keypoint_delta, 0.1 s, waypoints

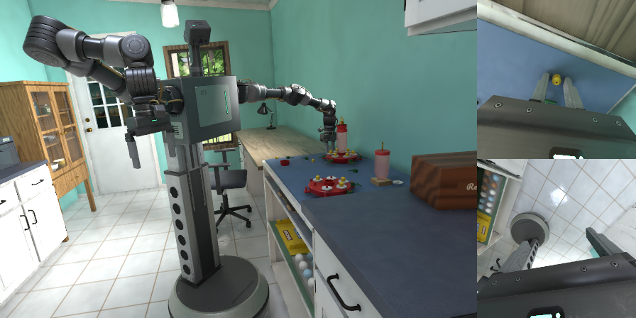R -251 171 749, 0 100 0, -61 0 -79, 110. L 545 455 1718, 0 100 0, 97 0 23, 30. Base. Camera 481, -2 25 97, 100 10 0

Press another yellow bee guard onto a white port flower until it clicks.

R500500500 L500500500471499493529500507 B500500500
